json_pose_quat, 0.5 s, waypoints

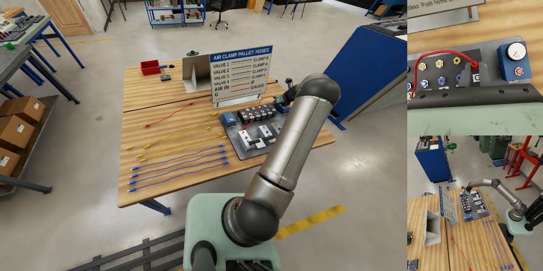R 699 -320 97, 51 11 -85, 21 -98 0, 13. Base. Head 0 55. Camera 5 150 712, 58 0 -82, 0 -100 0
{"arm": {"position": [0.699, -0.320, 0.097], "rotation": [0.031, -0.957, -0.102, -0.270], "gripper": 0.013}, "base": [0.000, 0.000, 0.000], "head": [0.001, 0.958]}

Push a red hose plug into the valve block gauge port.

{"arm": {"position": [0.698, -0.320, 0.084], "rotation": [0.031, -0.958, -0.106, -0.266], "gripper": 0.000}}
